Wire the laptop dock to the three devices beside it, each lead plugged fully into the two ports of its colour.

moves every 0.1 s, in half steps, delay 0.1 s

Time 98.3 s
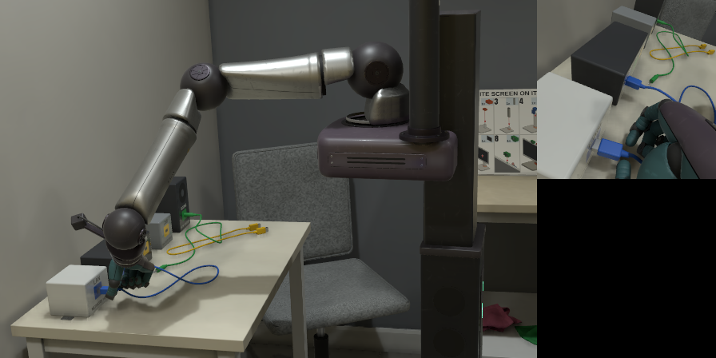C514 R412643590464593509524500597009t518530606i518563608m506545576r490540566l478540559e464540613

R502494501m500499498
hold
hold
R502498501
hold
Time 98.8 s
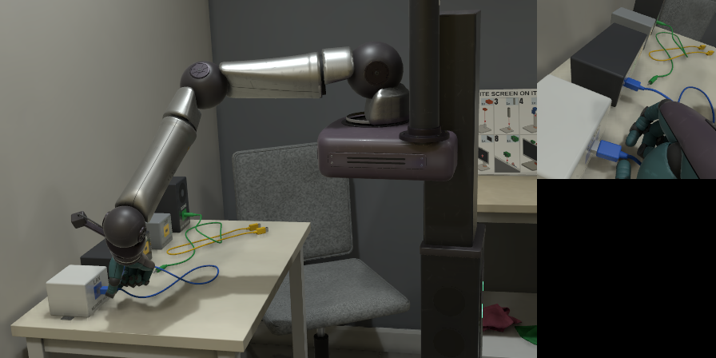C514 R412642590464593509524500597008t518530606i518563608m506544574r490540566l478540559e464539613

Rt500505500i500495500
hold
Ri501494500
Rt500498500i501494500
Ri501494500
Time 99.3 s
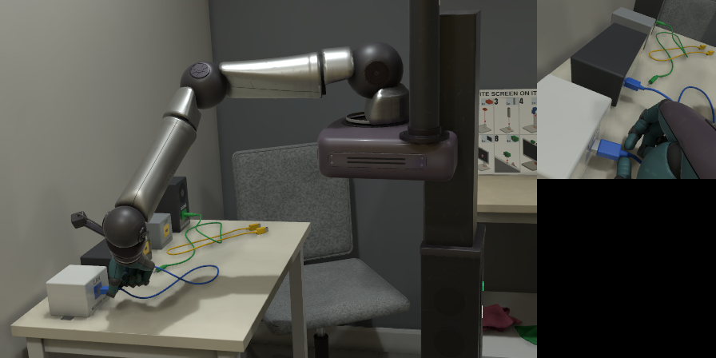C514 R412642589464593509524500597002t518533607i519557608m506543574r490540566l478540559e464539613

Ri500494499
Rt500504498i500497498r500500499
Rt501514494i502490493m500500498r500500497l501500498
Rt503523487i504483486m500500497
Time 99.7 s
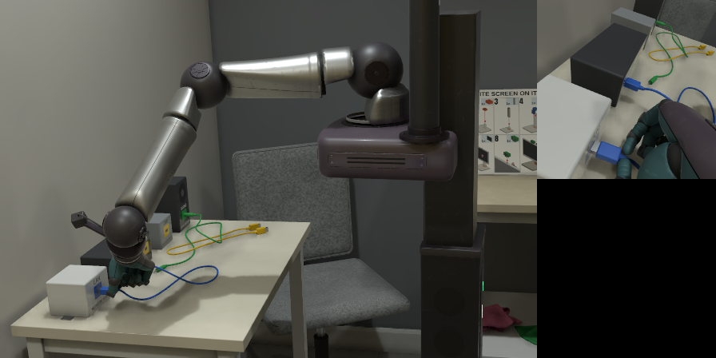C514 R412642590464593509524500597000t517534606i519552607m506543574r490540565l478540559e464539613

Rt504527481i506478480m500500497r500500497l501501497
Rm500500497r500500497
R503500503t504527480i506476479m500500497r500500497l501500498
Rt504528479m500500497r500500497l500500498
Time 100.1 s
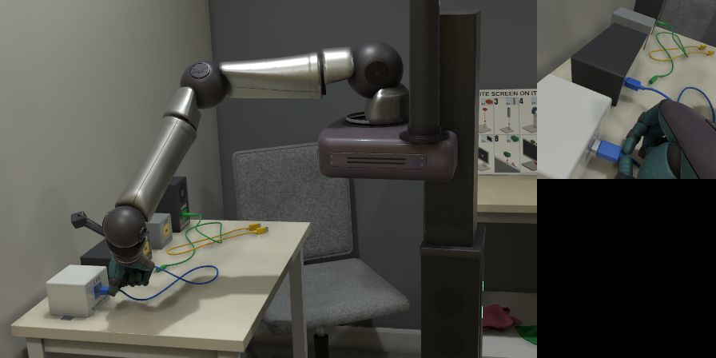C514 R412642589464593509524500597000t518536606i519552608m506544570r490540562l479540556e464539613

R503500503500500500500i506475478m500500497r500500497l500500498
Rt505529478i507474476m500500497l500500498
Rm500500497r500501497l500501498
hold
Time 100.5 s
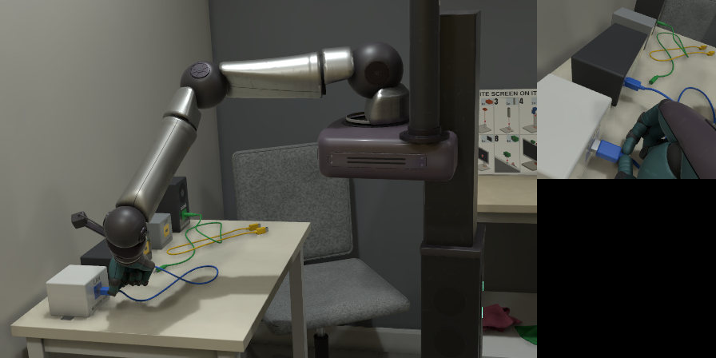C514 R412642589464593509524500597000t517537607i519552609m506544566r490540559l478541553e464539613

Rm500501497l500501498
hold
Rr500501499
hold
hold
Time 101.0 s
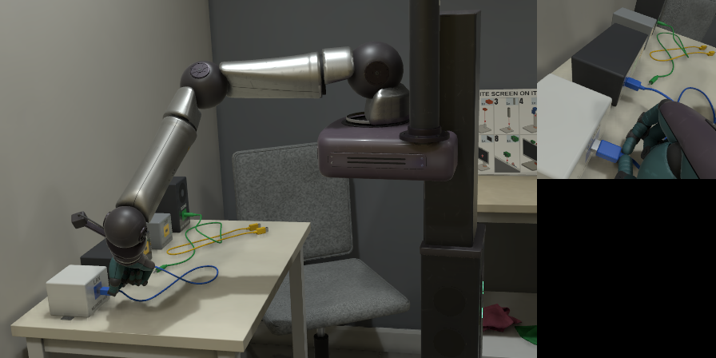C514 R412642589463593509524500597000t517537607i519552609m506545563r490542556l478542551e464539613

R500498502r499501499
R498496499
R494496500
R490496501
R480496503
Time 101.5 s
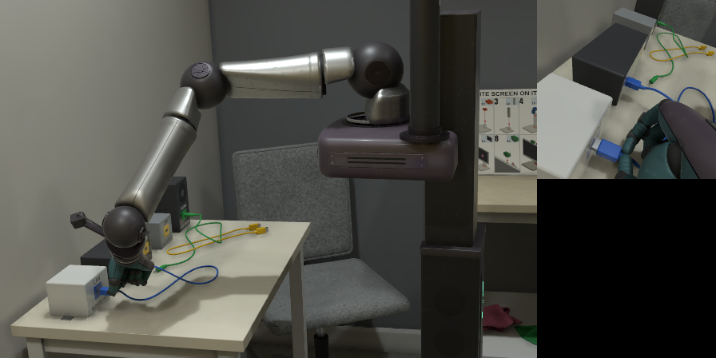C514 R411642589464593509524500597000t517537607i519553609m506545563r489542556l478542551e464539613

R474494504
R470494505
R470494505
R472494505
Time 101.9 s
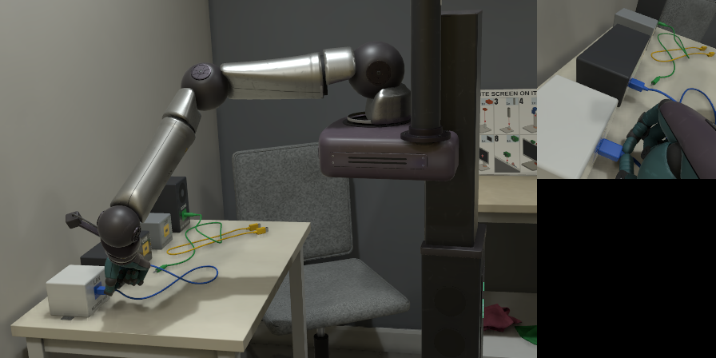C514 R410642589465593509524500597000t517538607i519554609m506545563r489542556l478542551e464540612

R470496505
R471496507
hold
hold
R489496507t505523481i507474478m500500501r500500501
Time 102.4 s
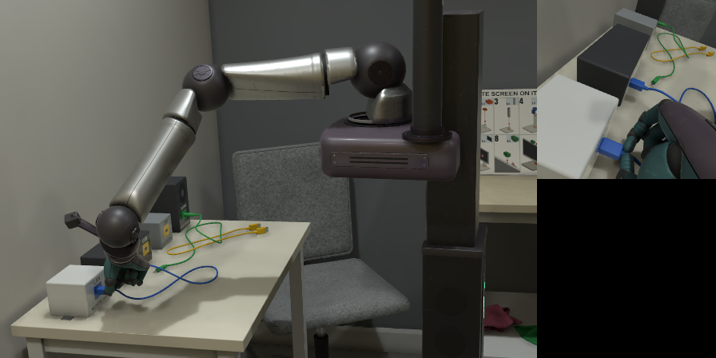C514 R410642589465593509525500597000t517539607i518555609m506545563r489542556l478542551e464541611

R504498507t503511492i503488490m500499505r500500503l501498502
R508500506t501493498i500507497m500501507r501498508l500499504
Rt500488499i498515499m500500506l500498505
Rt500485501i498518500m500500503r500499503
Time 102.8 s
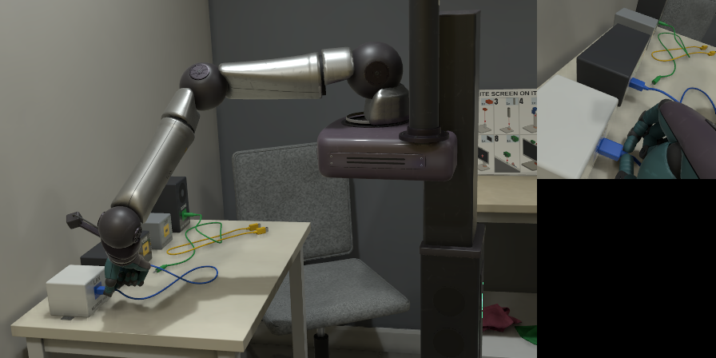C514 R410642589464593509524500597000t517536605i519556606m506544568r490541561l478540554e464540612

R506494500t500486502i498511501m500500502r500500502l500500502
R510484498t500494501i500503500m500499504r500500502l501500502
R517472496t500499500i500499500r500500502
R533456494t500502500r500500502l500500502
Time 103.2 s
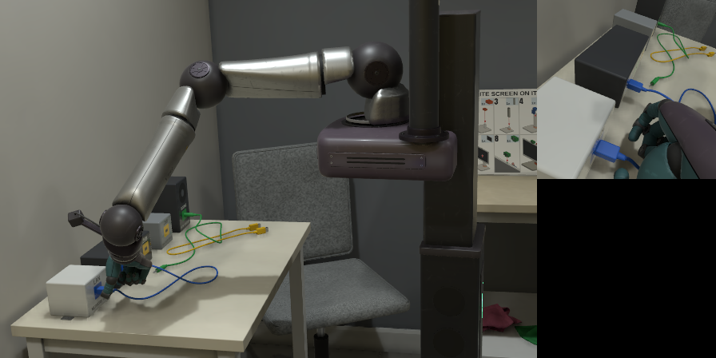C514 R411640589464593509524500597020t517522607i517570608m506543573r490540565l479539558e464538613

R547448490t500502500l500500502
R553452489
R547462490
R532478496
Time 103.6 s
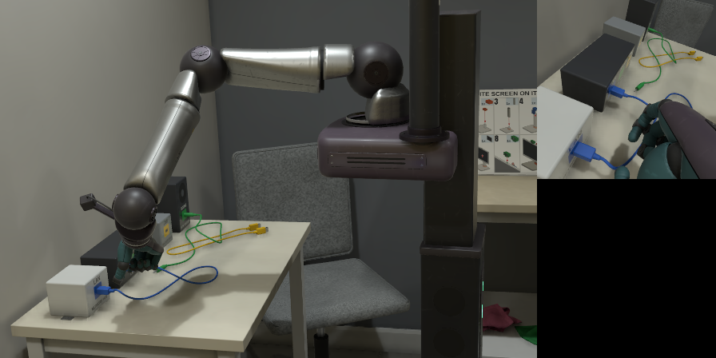C514 R420632587463593509524500597018t517524607i517570607m506543574r490540566l478539559e464530616

R514488498
hold
hold
hold
R513482503t500504500i500496500
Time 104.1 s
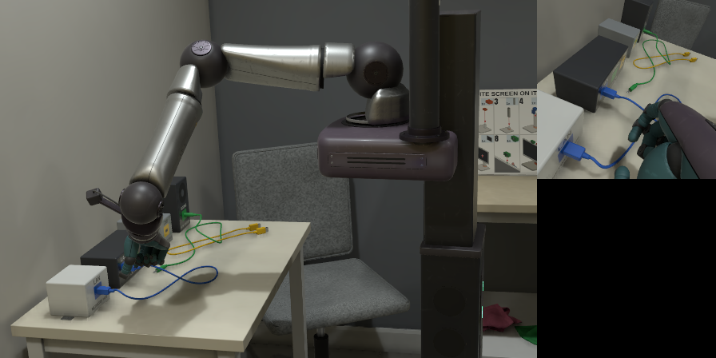C514 R421630586464593509524500597018t517524607i517570607m506543574r490540566l478539559e464529616

R525464510500498500500e505472521
R538448538500486500500e514448554
R544446567500472498500t500505498i501494498m500500499r500500499l500500499e525430582
R539460597499458496500t500501500i500499500m500500501r499500500l501500500e536428600
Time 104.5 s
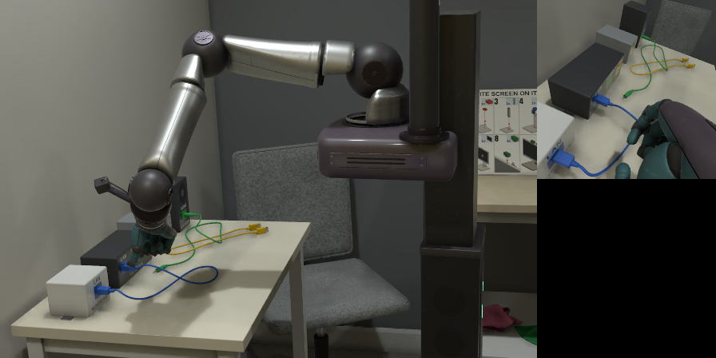C514 R426623592463593506516500599011t517528606i518565607m506543574r490540566l478539559e467520625

R530480610501450496500t500504498i501494498m500500499r500500499l501500499
R521500616501448496500t500498501i499502501m500500501r500500501l500500501
R515512616501446496500
R511520615501446496500i499503501
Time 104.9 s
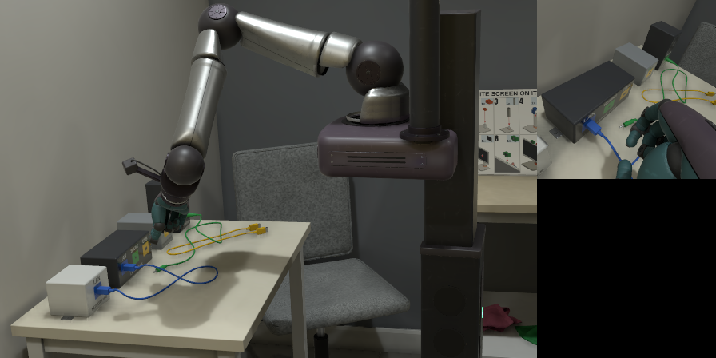C514 R430621609465594496488500599008t517530606i518563607m507543574r490540566l479539559e473511639

R508526613501446496500e560478588
R505534610501446496500e559490584
R504542606503446495500r500500499e555502579
R500548597503448497500e549514570
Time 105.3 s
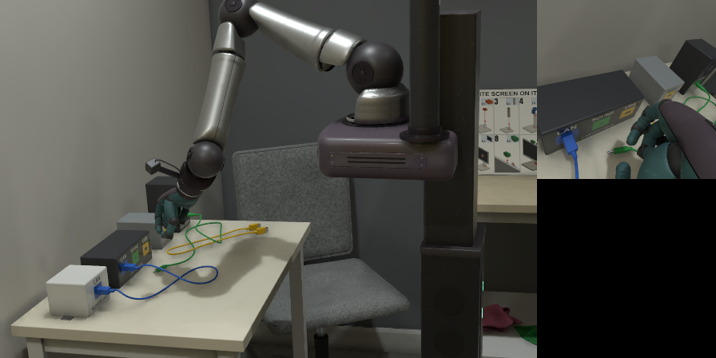C514 R431627629471595486455500589011t517528607i517565608m507543574r490540567l478539560e484506655

R500554582503452497500e541528564
R500550558501464498500
R502540532501478498500
R501524512500490500500
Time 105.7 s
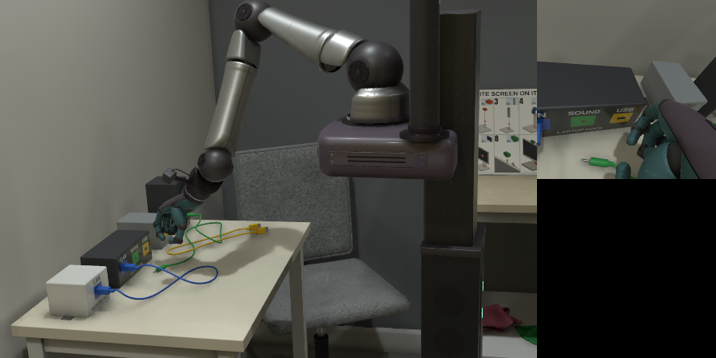C514 R432637643479596480431500573011t517528607i517565608m507543574r490540566l478539560e492511667

hold
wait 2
R502498500
hold
R499502496500496500500
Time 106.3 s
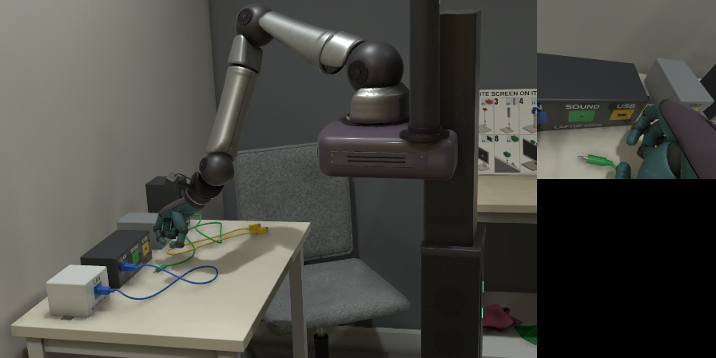C514 R431638644479596480430500572011t517528607i517565608m507543574r490540566l478539560e492513668

R491510490500492500500
R486524485500486500500
R481536480500484500500
R483546482500486500500
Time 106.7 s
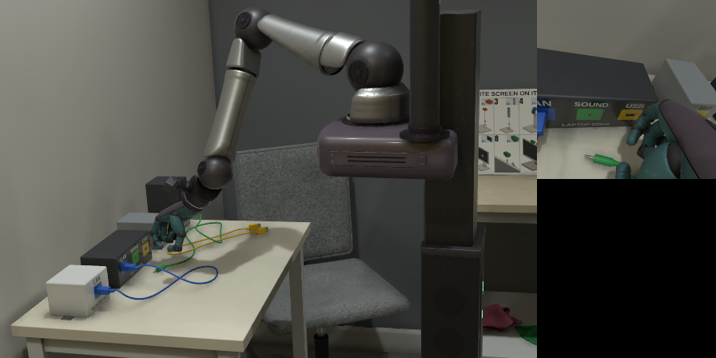C514 R430641642480596478426500568011t517528607i517565608m507543574r490540566l478539560e491515668

R488548486
R496542491500496502500
R499530496
R502518500
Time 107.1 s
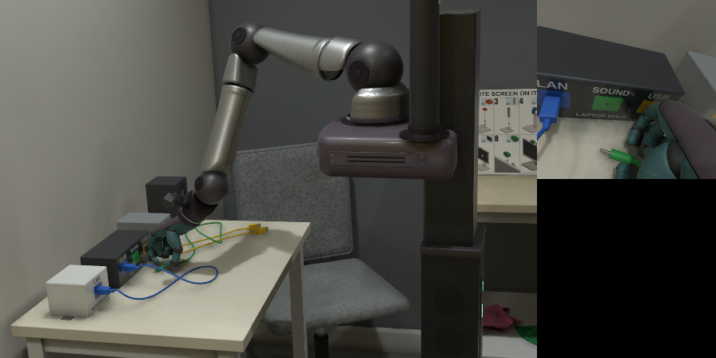C514 R427650639481596477423500564011t517528607i517565608m507543574r490540566l478539560e488524668

hold
hold
hold
Rt500505500i500495500
hold
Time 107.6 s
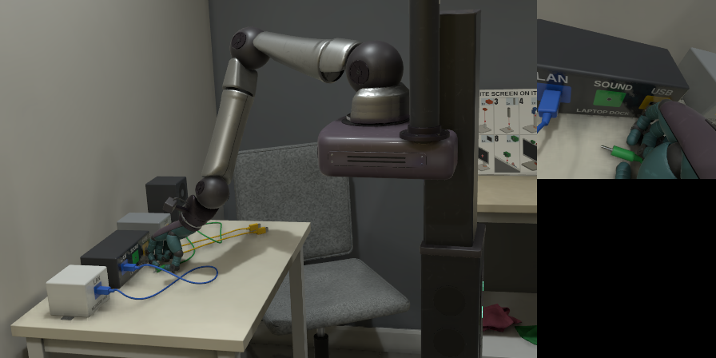C514 R427651640481596478423500564011t517528607i517565608m507543574r490540566l478539560e488526668

hold
Rt500502500i500495500
Ri500495500
Rt500502500i500495500
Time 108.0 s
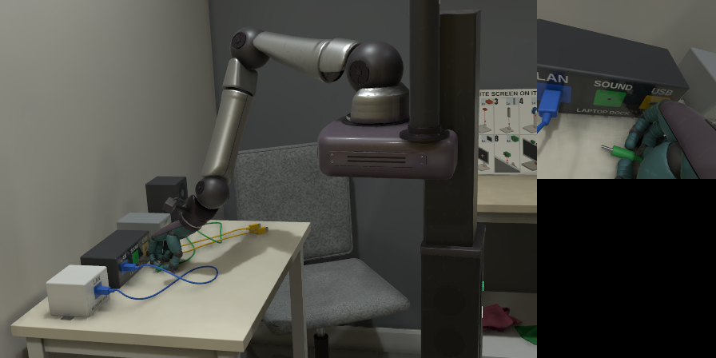C514 R427651640481596478423500564002t517533607i518558608m507543574r490540566l478539560e488526668

Rt501503500i501495500
Rt501503498i501496498l501500499
Rt502514491i503487491m500500497r500500498l501500498
Rt503523484i505479483r500500497l501500497
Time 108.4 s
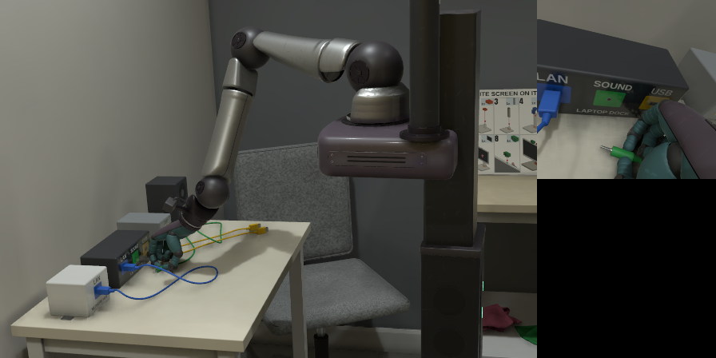C514 R427651640481596478423500564000t518534607i519555608m507543574r490540566l479539559e488526668

Rt504525482i506477481m500500497r500500497
Rt503525482i506476480m500500497r500500497l500500497
Rt503525482m500500497r500500497
Rm500500497r500500497l500500498
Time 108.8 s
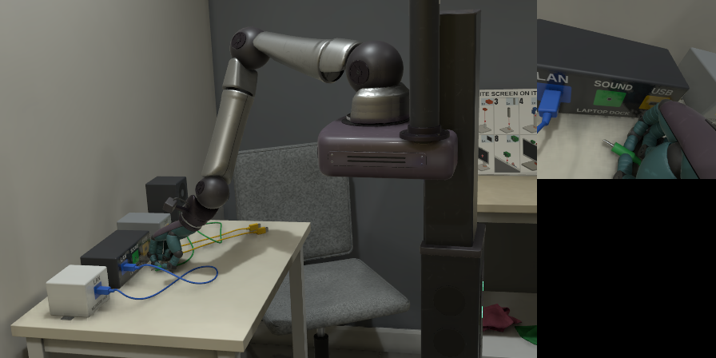C514 R427651640481596478423500564000t519537605i519555608m507543570r490540561l479539556e488526668

Ri506475480m500500497r500500497l501501498
hold
Rm500500497r500501497l500501498
hold
Ri506475479m500500497l500501498
hold
Rt502524482m500501498r499501499l500501499
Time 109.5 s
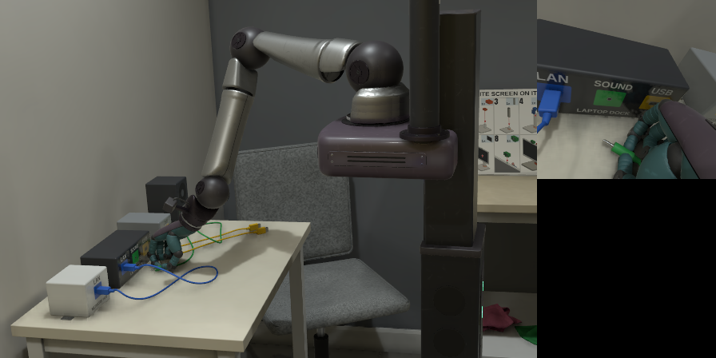C514 R427651640481596478423500564000t519537606i519555608m507543564r490541557l479541552e488526668

hold
hold
R502486500m500501500r500502499
R503470497500502500500
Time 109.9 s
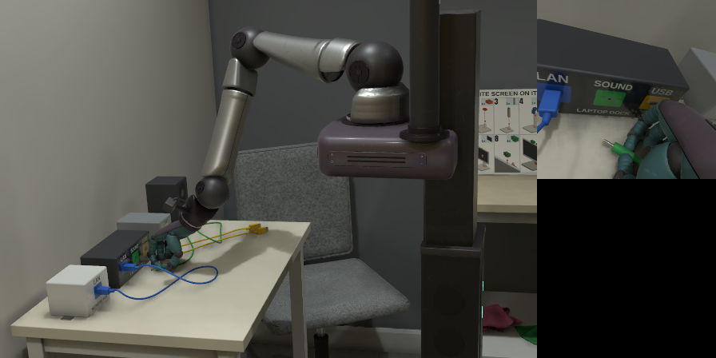C514 R427651640481596478423500564000t519537606i519555608m507544563r490542556l478542551e488526668

R509448494500512498500
R514432488501526498500e494436475
R522436482501546496500
R529452476501562496500
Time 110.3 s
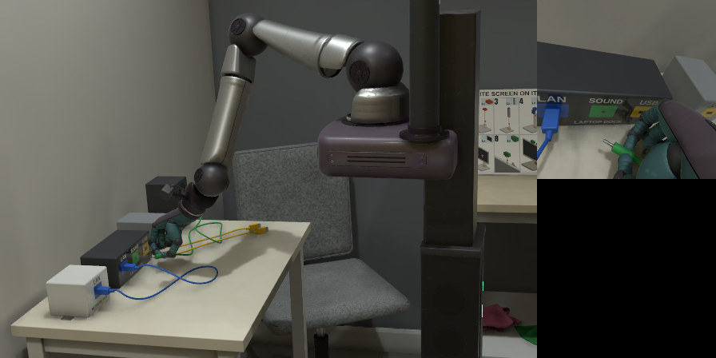C514 R429640638479596481433500574000t519537606i519555608m507545563r490543556l478542551e487515664

R532472473500572494500
R532488473500574492500
R530504474499576490500e462526458
R527514475498576490500e467542467
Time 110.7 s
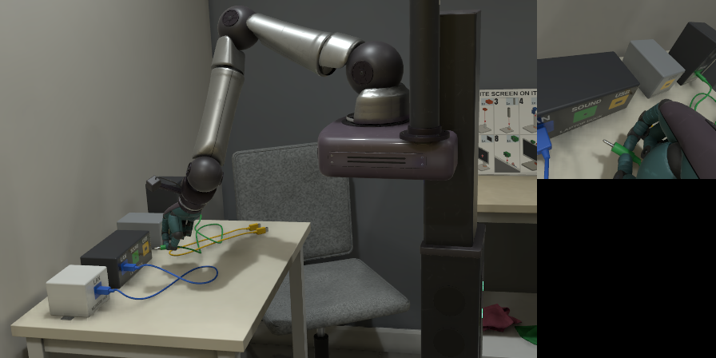C514 R434637634476597491473503596000t519537606i519555608m507545563r490543556l478542551e481514655

R519520479498570490500e474548478
R513522484496560493500
R504520491499544494500
R501514496499530496500
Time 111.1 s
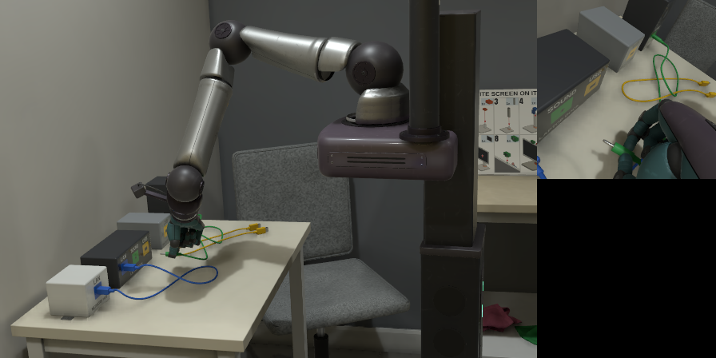C514 R437641631479598498512505599000t519537605i519555608m507545563r490543556l478542551e477522652

R500508498500516498500
Rt502524483i507475478
R500500502
hold
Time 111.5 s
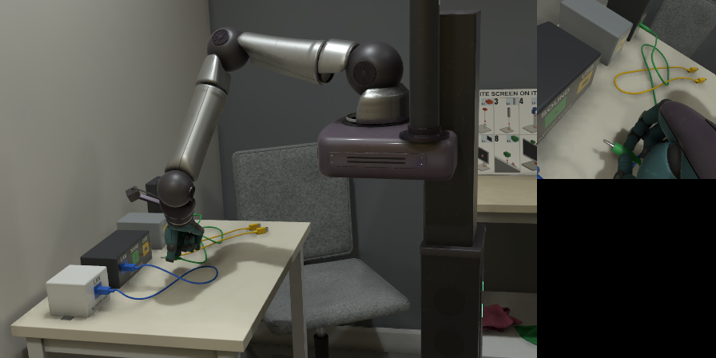C514 R437642631480598499519505598000t519537606i519555608m507545563r490543556l478542551e476524651

hold
hold
R485500506
R466502511500498502500
R444502514499498504500
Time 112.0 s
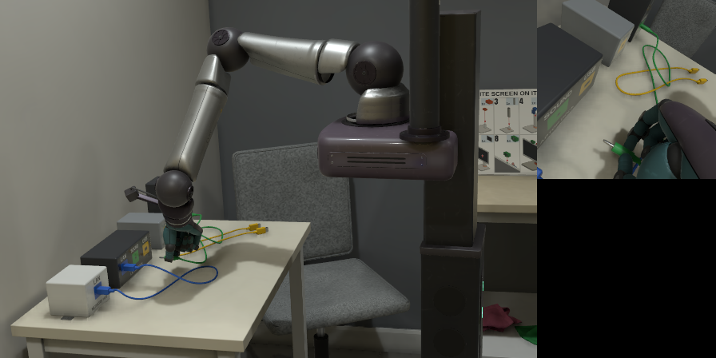C514 R435642631480598499519505598000t519537606i519555608m507545563r490543556l478542551e476525651

R436502516
R446500514
R464500511500500502500
R481498507
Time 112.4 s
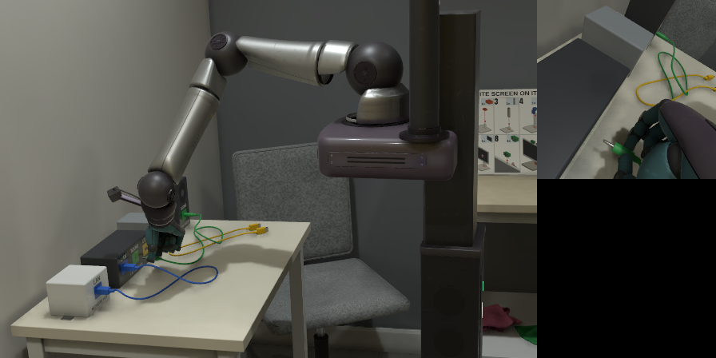C514 R423643634478598499518505598000t519537606i519555608m507545563r490543556l478542551e474527649

hold
Rt501524484i506474477
hold
hold
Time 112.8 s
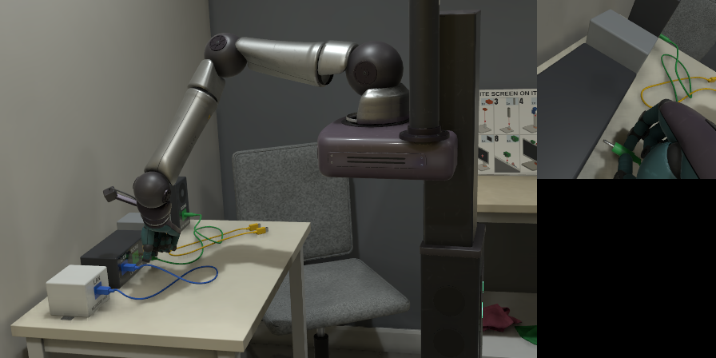C514 R422643634478597499518505598000t518537606i519555608m507545563r490543556l478542551e474527649

hold
hold
Rt501520487i505477480m500500499l500500499
Rt501516491i505480484m500501498r500501498l500501498
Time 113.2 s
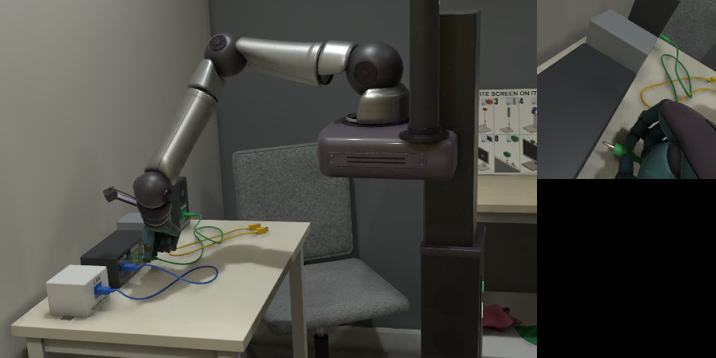C514 R422643634478597499518505598000t517537606i519555608m507545563r490543556l478542551e474527649

Rt500511494i503483488
Rt500510495i503485489r500500499
Rm500500501r500500501l500499501
hold
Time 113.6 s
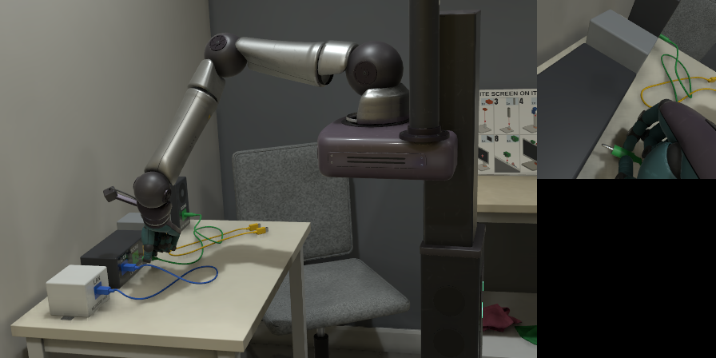C514 R422643634478597499518505598000t517536606i519555608m507546561r490544554l478543549e474527649

R502498501500502502500
R502498501501506504500
R502500500501506504500
R500500500500506502500
